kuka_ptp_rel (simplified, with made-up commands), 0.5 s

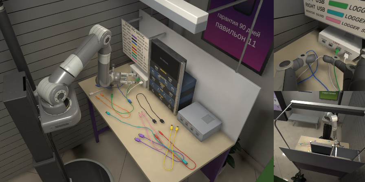R joints -30 62 11 117 15 -69 93, 539 437 113, 62 61 -49, 73 -69 7, 20, tips 0 -23 158, 30 125 157, 0 20 160, -30 125 157. Torso joints 954. Camera 146 -994 1338, 25 68 -69, 94 -35 0

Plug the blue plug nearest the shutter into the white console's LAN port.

PTP_REL {A1 2.46, A2 -2.95, A3 -2.76, A4 0.17, A5 -28.30, A6 9.39, A7 1.90}
GRIP(19.5)
